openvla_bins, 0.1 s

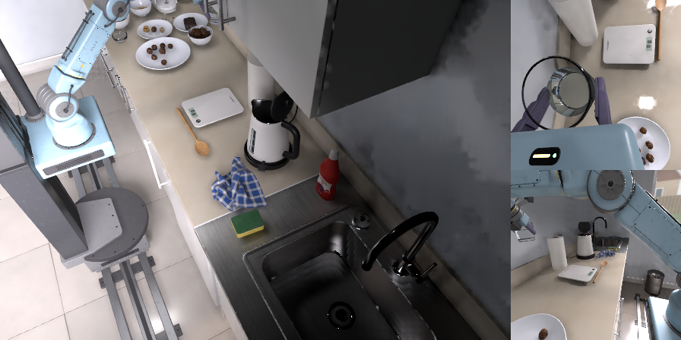R -181 -607 1531, 44 87 22, -77 49 -40, 68. Base. Camera 2025, 1 -62 -78

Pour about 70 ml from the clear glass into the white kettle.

126 128 127 128 131 132 205 128 128 128
